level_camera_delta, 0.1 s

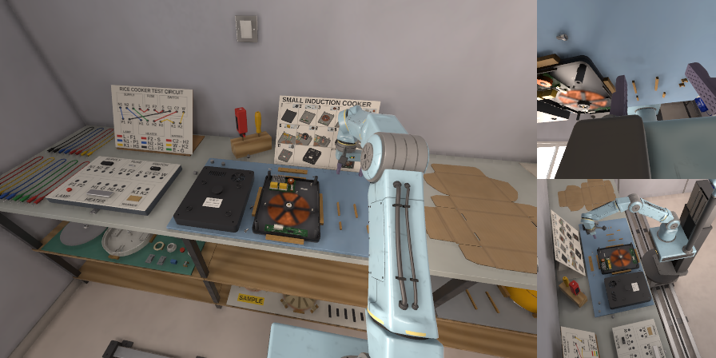R 275 509 614, -4 98 -19, 99 1 -16, 72. Base. Camera 599, 0 67 74, 100 0 0

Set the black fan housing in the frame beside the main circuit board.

R558501510509500498500
